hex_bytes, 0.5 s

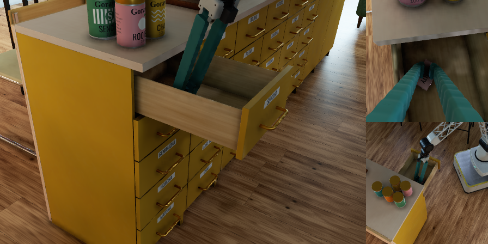R 29 507 1002, -24 94 25, 74 0 67, 14. Camera 575, 2 53 85, 100 -4 0

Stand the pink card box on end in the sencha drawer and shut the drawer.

742A7F7B67F07EE7F7EC5
